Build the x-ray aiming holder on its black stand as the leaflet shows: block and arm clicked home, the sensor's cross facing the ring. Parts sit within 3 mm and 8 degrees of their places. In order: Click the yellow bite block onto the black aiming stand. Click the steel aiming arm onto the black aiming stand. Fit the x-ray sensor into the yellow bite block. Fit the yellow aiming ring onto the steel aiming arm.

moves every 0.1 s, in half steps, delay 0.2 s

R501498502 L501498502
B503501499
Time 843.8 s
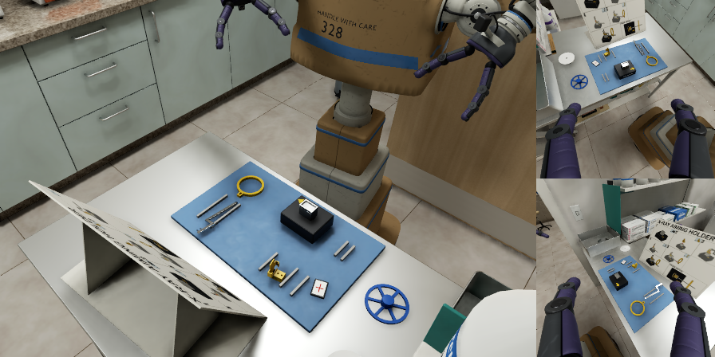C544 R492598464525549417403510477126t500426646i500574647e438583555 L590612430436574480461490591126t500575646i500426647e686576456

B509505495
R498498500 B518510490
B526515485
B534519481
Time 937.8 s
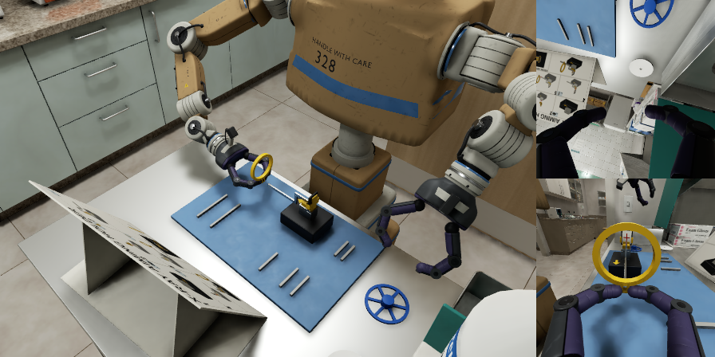C544 R498678431572520434433499426006t500487630i500510630e443631527 L555639346446574461578528445049t500533630i500467630e646586370

R507500496
R507498497
R507498497
R505498497
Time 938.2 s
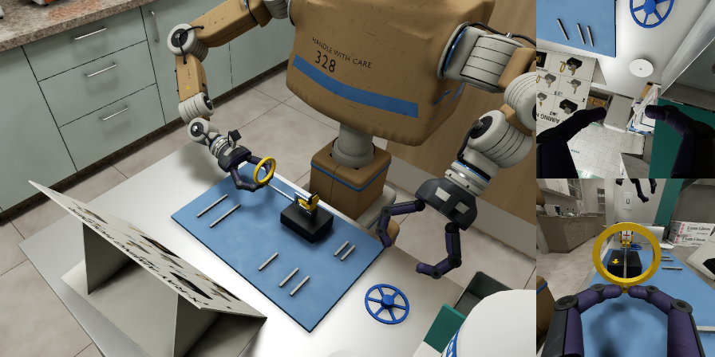C544 R499679430572520434432499426006t500487630i500510630e443632525 L555639346446574461578528445049t500533630i500467630e646586370

R505498497
R504498499
R507496497
hold
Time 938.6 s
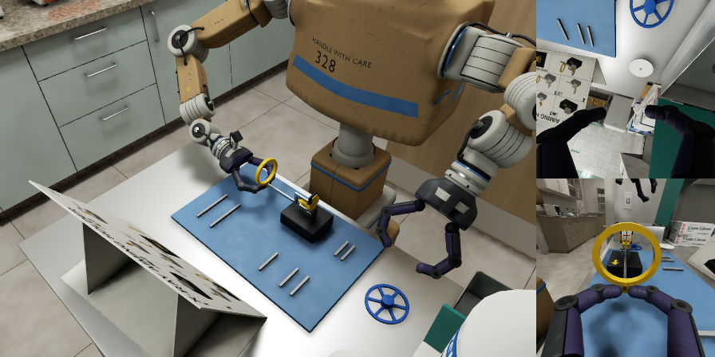C544 R500679429572520434433499426006t500487630i500510630e444632525 L555639346446574461578528445049t500533630i500467630e646586370

R502498499
hold
R501498502
hold
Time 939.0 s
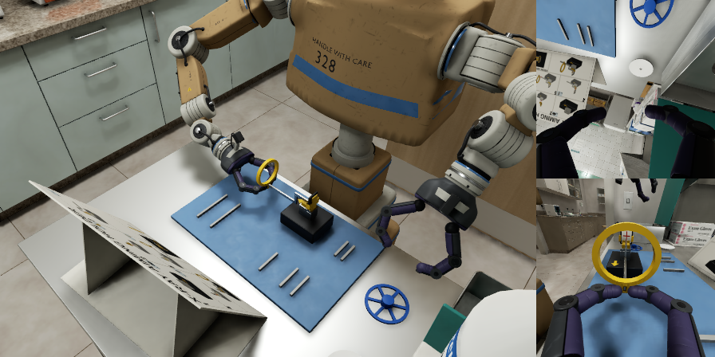C544 R501679428572520434433499426006t500487630i500510630e444633524 L555639346446574461578528445049t500533630i500467630e646586370

hold
R505498497
R512498493
R515496489
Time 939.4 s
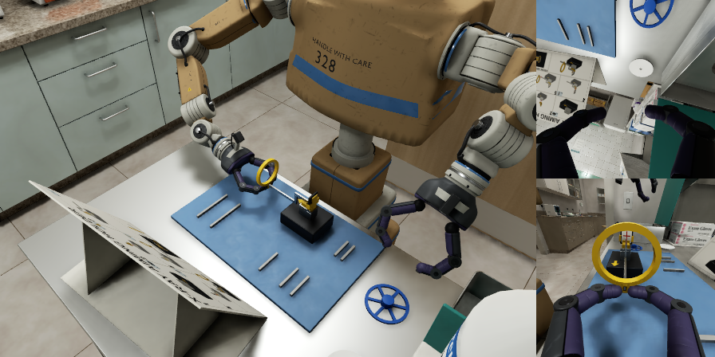C544 R501679428572520434432498426006t500487630i500510630e444633524 L555639346446574461578528445049t500533630i500467630e646586370

R517496488
R515498487
R515498489
R512498491
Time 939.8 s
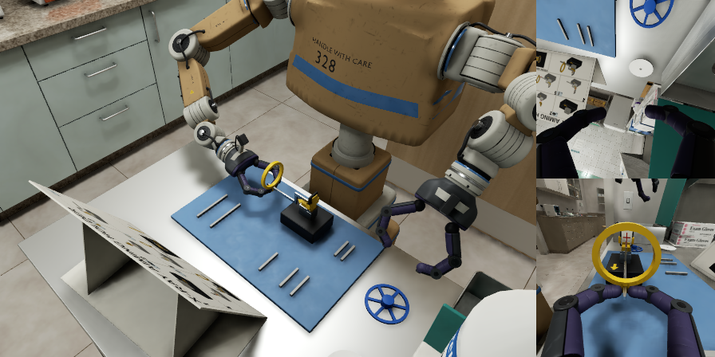C544 R505679425572520434433499426006t500487630i500510630e445634521 L555639346446574461578528445049t500533630i500467630e646586370

R512498493
R507498496
hold
hold
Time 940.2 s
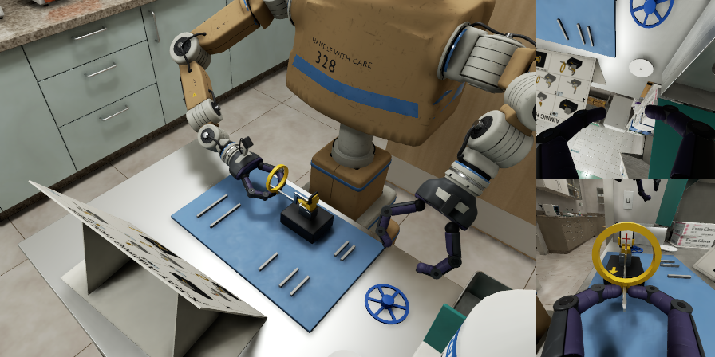C544 R507679423572520434432499426006t500487630i500510630e446635519 L555639346446574461578528445049t500533630i500467630e646586370

Rt500503498i500495497
Rt500501499i500498499
Rt500499500i500501500
Rt500497500i500503500
Rt500495500i500505500
Rt500490501i500511500
Rt500493500i500509500
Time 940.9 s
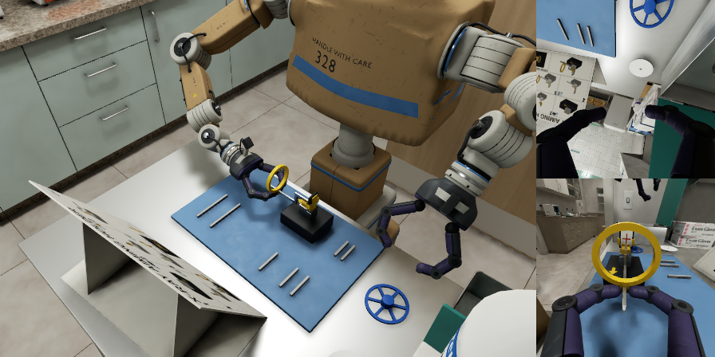C544 R507679423572520434432499426011t500485630i500512631e446635519 L555639346446574461578528445049t500533630i500467630e646586370

Rt500497500i500506500
hold
hold
R499496504
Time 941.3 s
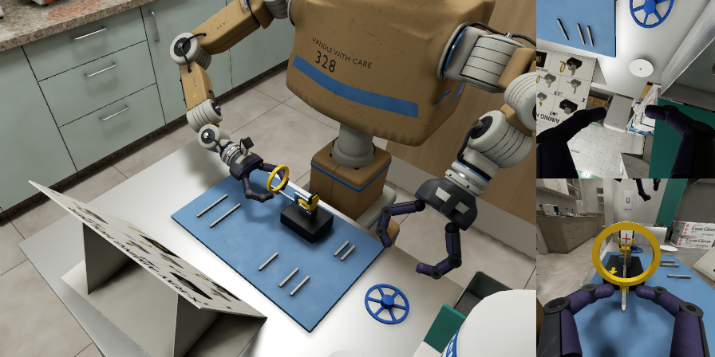C544 R507679423572520434432499426027t500478630i500521631e446635519 L555639346446574461578528445049t500533630i500467630e646586370

R493496511
R483496519
R478492524
R475486527e487480520
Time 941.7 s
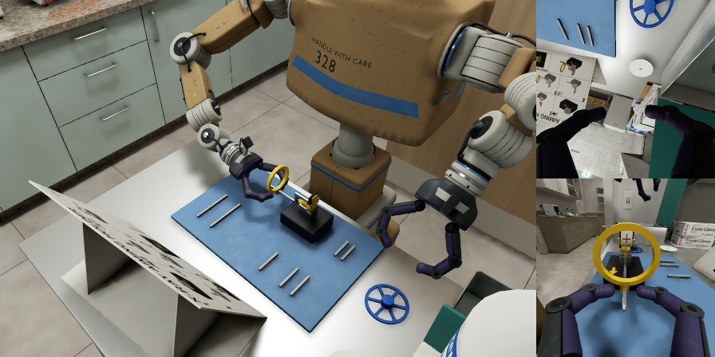C544 R506678424572520434432498426026t500478630i500521631e445634521 L555639346446574461578528445049t500533630i500467630e646586370

R472470530
R471456534t500494500i500506500
R478446542t500490501i500509500
R488444549t500491501
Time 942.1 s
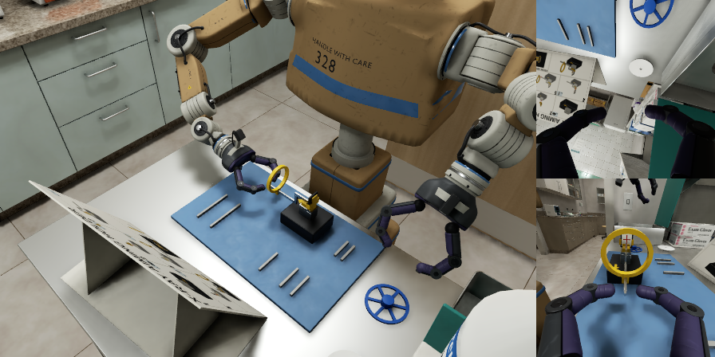C544 R500674429572520433432498426027t500478630i500521631e442629527 L555639346446574461578528445049t500533630i500467630e646586370

R498446553t500495500
R504450552
R507462541t500500499
R504474528
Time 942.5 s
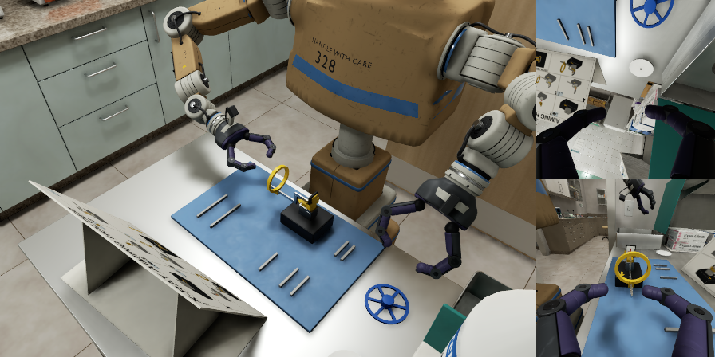C544 R498663440572520433432498427044t500469631i500530631e440621540 L555639346446574461578528445049t500533630i500467630e646586370

R503486515
hold
hold
hold
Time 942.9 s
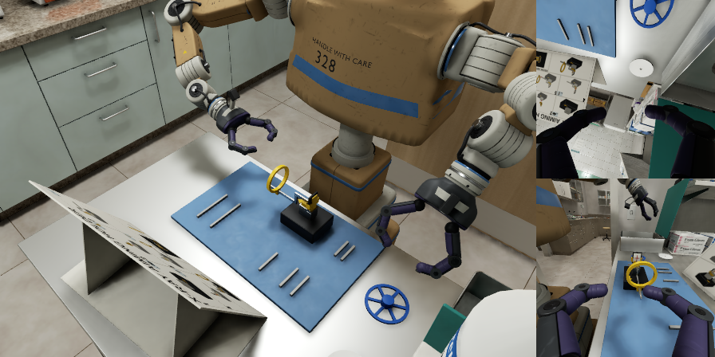C544 R498659445572520433432498426045t500469630i500530631e440619543 L555639346446574461578528445049t500533630i500467630e646586370

hold
hold
hold
hold
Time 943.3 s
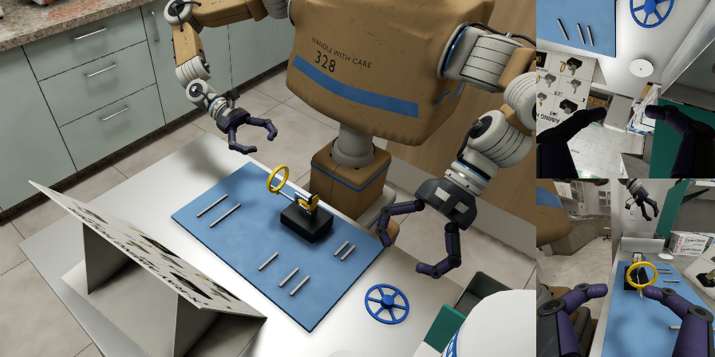C544 R498659444572520434432499426045t500469630i500530631e440619543 L555639346446574461578528445049t500533630i500467630e646586370

hold
hold
hold
hold
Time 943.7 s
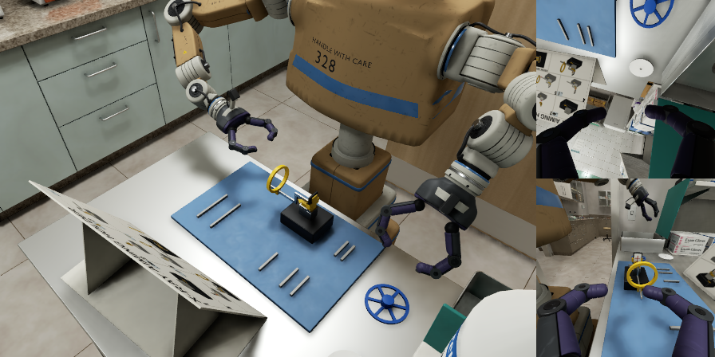C544 R498659444572520434432499426045t500469630i500530631e440619543 L555639346446574461578528445049t500533630i500467630e646586370

done
